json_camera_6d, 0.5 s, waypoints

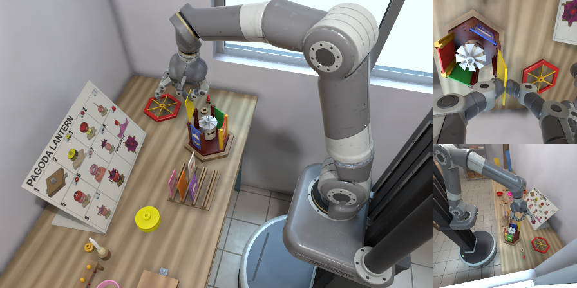R -93 -163 1035, -9 50 86, -96 -27 6, 0, tips 0 -12 175, 30 95 176, 0 8 178, -30 95 176. Base. Camera 970, -2 -61 -79
{"arm": {"position": [-0.093, -0.163, 1.035], "rotation": [-0.259, 0.822, -0.507, -0.962, -0.267, 0.058], "gripper": 0.000, "thumb": [0.000, -0.012, 0.175], "index": [0.030, 0.095, 0.176], "middle": [0.000, 0.008, 0.178], "ring": [-0.030, 0.095, 0.176]}, "base": [0.000, 0.000, 0.000]}

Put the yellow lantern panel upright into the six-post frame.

{"arm": {"position": [-0.089, -0.137, 1.081], "rotation": [-0.262, 0.776, -0.574, -0.960, -0.270, 0.073], "gripper": 0.000, "thumb": [0.000, 0.000, 0.170], "index": [0.030, 0.095, 0.176], "middle": [0.000, -0.012, 0.167], "ring": [-0.030, 0.095, 0.176]}, "base": [0.000, 0.000, 0.000]}
